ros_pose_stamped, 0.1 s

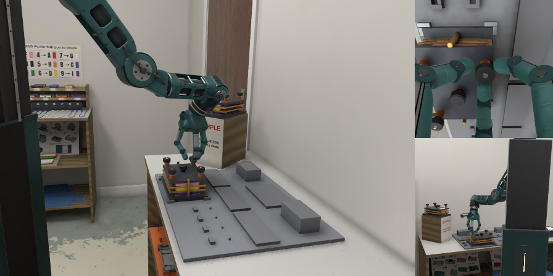R 348 316 100, 0 1 -100, 100 -10 0, 29, tips 0 -23 153, 20 11 152, -20 11 153. Base. Camera 567 -718 425, -16 96 -24, 98 17 3
pose: {position: {x: 0.3477, y: 0.3156, z: 0.0998}, orientation: {x: -0.740, y: -0.673, z: -0.002, w: 0.003}}
gripper: {position: 0.0294}
thumb: {thumb_x: 0.0000, thumb_y: -0.0233, thumb_z: 0.1525}
index: {index_x: 0.0198, index_y: 0.0114, index_z: 0.1525}
middle: {middle_x: -0.0198, middle_y: 0.0114, middle_z: 0.1527}
base: {forward: 0.0000, left: 0.0000, turn_left: 0.000}

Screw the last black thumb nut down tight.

pose: {position: {x: 0.3478, y: 0.3158, z: 0.0999}, orientation: {x: -0.738, y: -0.675, z: -0.002, w: 0.003}}
gripper: {position: 0.0297}
thumb: {thumb_x: 0.0000, thumb_y: -0.0237, thumb_z: 0.1523}
index: {index_x: 0.0200, index_y: 0.0111, index_z: 0.1524}
middle: {middle_x: -0.0199, middle_y: 0.0111, middle_z: 0.1528}
